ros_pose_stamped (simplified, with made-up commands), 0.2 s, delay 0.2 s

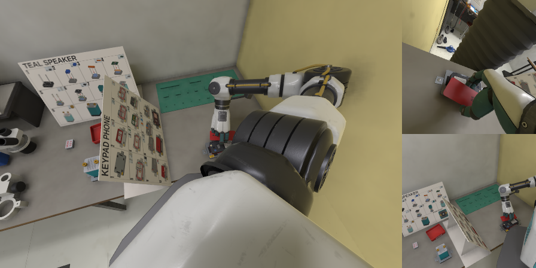R 189 -398 46, -3 0 -100, -59 80 2, 49, tips 14 15 124, 24 78 125, 6 78 126, -10 42 58, -22 41 53. Base. Head -50 60. Camera 33 -57 684, 32 -38 -87, -76 -64 0
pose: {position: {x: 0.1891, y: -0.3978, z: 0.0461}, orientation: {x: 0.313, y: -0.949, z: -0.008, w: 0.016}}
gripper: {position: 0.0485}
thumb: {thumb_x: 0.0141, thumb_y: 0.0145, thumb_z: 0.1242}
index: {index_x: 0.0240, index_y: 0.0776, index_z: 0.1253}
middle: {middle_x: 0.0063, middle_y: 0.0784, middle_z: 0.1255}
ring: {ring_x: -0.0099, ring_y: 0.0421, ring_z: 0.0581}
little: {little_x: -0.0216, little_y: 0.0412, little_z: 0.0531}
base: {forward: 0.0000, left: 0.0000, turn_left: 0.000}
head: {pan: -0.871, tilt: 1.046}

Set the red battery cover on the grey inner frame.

pose: {position: {x: 0.1644, y: -0.3672, z: 0.0433}, orientation: {x: 0.440, y: -0.898, z: -0.010, w: 0.015}}
gripper: {position: 0.0340}
thumb: {thumb_x: 0.0143, thumb_y: 0.0207, thumb_z: 0.1235}
index: {index_x: 0.0234, index_y: 0.0742, index_z: 0.1248}
middle: {middle_x: 0.0061, middle_y: 0.0754, middle_z: 0.1251}
ring: {ring_x: -0.0101, ring_y: 0.0414, ring_z: 0.0587}
little: {little_x: -0.0212, little_y: 0.0412, little_z: 0.0532}
head: {pan: -0.871, tilt: 1.045}
